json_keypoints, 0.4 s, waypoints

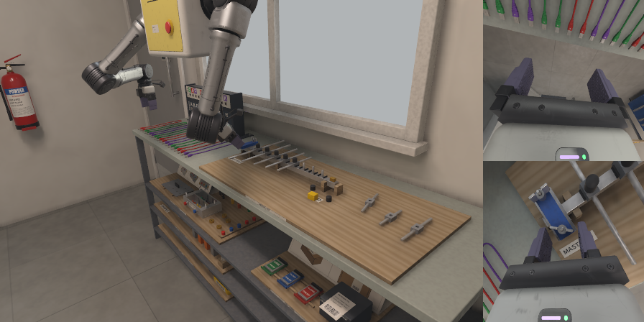R 195 18 882, 59 -29 -75, -44 -90 0, 46. L 39 569 991, 0 0 -100, 0 -100 0, 94. Base. Camera -567 -1048 1337, 54 75 -38, 79 -61 -6
{"right": {"points": [123.8, 52.7, 972.3, 209.3, 47.3, 882.0, 179.9, -12.0, 882.0]}, "left": {"points": [39.0, 569.2, 1110.9, 39.0, 512.3, 990.9, 39.1, 626.3, 991.0]}, "base": [0.0, 0.0, 0.000]}

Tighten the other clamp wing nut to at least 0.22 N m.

{"right": {"points": [132.9, 47.0, 1003.1, 204.3, 26.4, 907.9, 192.9, 2.8, 908.1]}, "base": [0.0, 0.1, 0.000]}
